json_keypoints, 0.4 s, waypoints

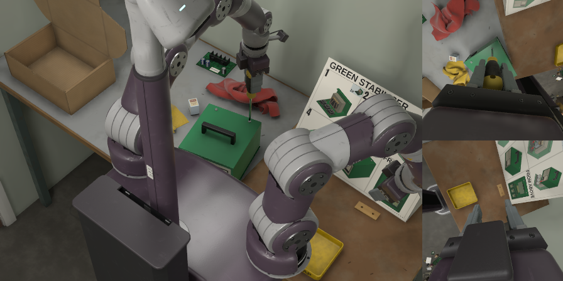R 428 -250 1099, 27 42 -87, 96 -19 21, 54. L 518 209 1094, 1 0 -100, -51 -86 -1, 33. Base. Camera -528 -502 2313, 50 41 -76, 63 -77 0
{"right": {"points": [396.3, -300.9, 1203.4, 392.9, -243.4, 1091.8, 464.1, -257.3, 1107.1]}, "left": {"points": [517.0, 208.3, 1213.5, 504.8, 185.7, 1093.3, 532.2, 231.4, 1093.8]}, "base": [0.0, 0.0, 0.000]}

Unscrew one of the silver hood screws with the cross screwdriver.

{"right": {"points": [396.5, -300.5, 1203.6, 392.7, -243.1, 1091.9, 463.9, -257.1, 1106.9]}, "left": {"points": [514.1, 207.1, 1214.2, 505.6, 206.3, 1094.1, 525.5, 208.1, 1094.3]}, "base": [0.1, -0.6, 0.000]}
